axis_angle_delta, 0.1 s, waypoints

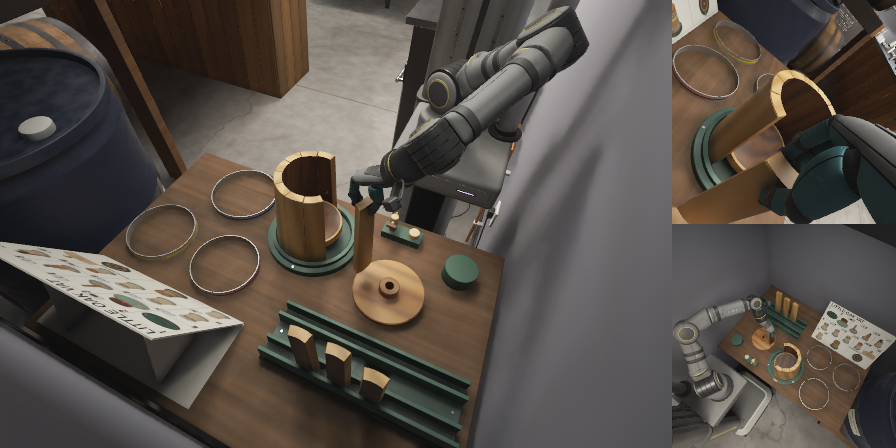R 451 -60 1036, 2 6 -100, -32 -95 -6, 12, tips 13 28 104, 19 53 105, 5 53 105. Base. Camera 895 71 1557, -57 -25 -78, -42 91 2

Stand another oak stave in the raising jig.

position: -0.7 -4.6 -0.6; rotation: 0.00 0.00 -1.00 10.3; gripper: 0.0; thumb: 0.3 2.4 -1.0; index: -0.1 -1.3 -0.5; middle: 0.0 -1.2 -0.5
base: 0.0 0.1 0.0
